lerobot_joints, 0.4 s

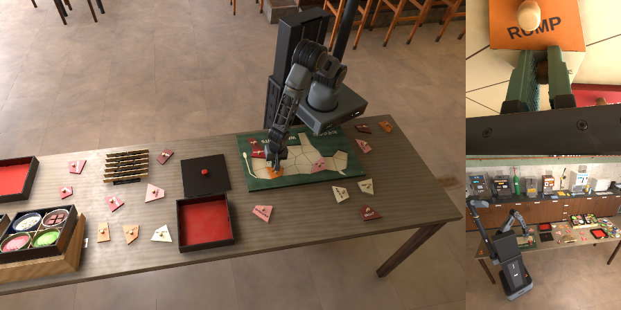R joints 72 43 121 0 17 -48, 176 -351 22, 0 0 -100, -40 -92 0, 12. Torso joints 564. Base. Camera 843 -962 1148, -55 32 -77, 51 86 0
{"j1.pos": 71.6, "j2.pos": 42.9, "j3.pos": 120.6, "j4.pos": -0.2, "j5.pos": 16.5, "j6.pos": -47.7, "grip.pos": 13, "t1.pos": 564.4, "forward.pos": 0.0, "left.pos": 0.0, "turn_left.pos": 0.0}

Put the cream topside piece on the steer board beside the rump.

{"j1.pos": 71.6, "j2.pos": 43.0, "j3.pos": 120.6, "j4.pos": -0.2, "j5.pos": 16.5, "j6.pos": -47.7, "grip.pos": 29, "t1.pos": 564.4, "forward.pos": 0.0, "left.pos": 0.0, "turn_left.pos": 0.0}
